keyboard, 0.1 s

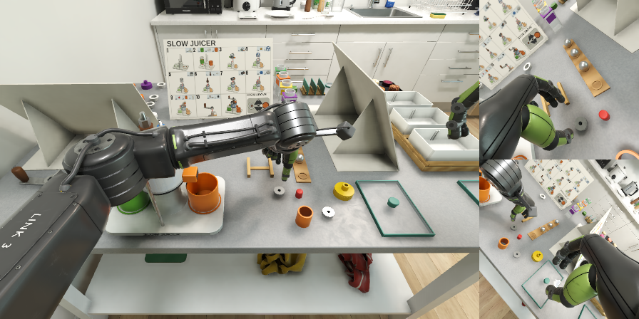R 330 196 263, 0 100 0, -35 0 94, 35, tips 15 22 125, 24 72 126, 7 72 125, -10 40 66, -22 39 60. L 110 415 438, 3 100 -1, -1 -1 -100, 44, tips 15 -17 125, 24 -76 125, 6 -77 125, -10 -40 66, -21 -39 60. Base. Head 0 41. Camera 1337, 0 66 75, 100 0 0

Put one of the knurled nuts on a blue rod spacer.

L> f10
